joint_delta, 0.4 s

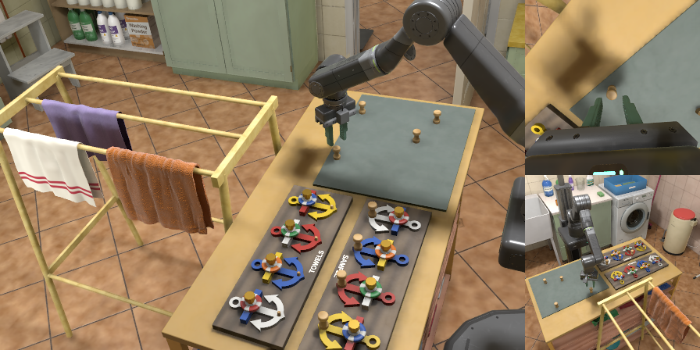R joints 8 58 64 0 58 26, 664 -151 83, 0 0 -100, -57 -82 0, 36. Torso joints 537. Base. Camera 179 1142 1109, 39 -67 -64, -90 -42 -12

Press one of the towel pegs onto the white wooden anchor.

R499508498500494501500 B500500500
